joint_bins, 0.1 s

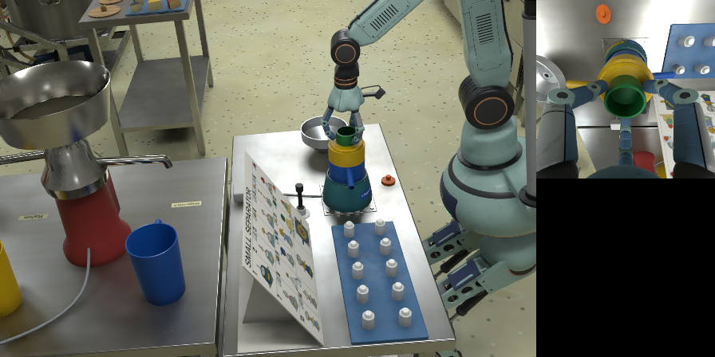R joints 6 -5 127 1 48 -66, 316 -34 221, 0 0 -100, 51 86 0, 57, tips 0 -37 146, 31 18 146, -31 18 146. Torso joints 183. Base. Camera 488 1333 1063, 3 -82 -58, -100 2 -9

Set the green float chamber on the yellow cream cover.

128 128 128 128 128 128 124 128 128 128 128 128 128 128 128 128 128 128 128 128
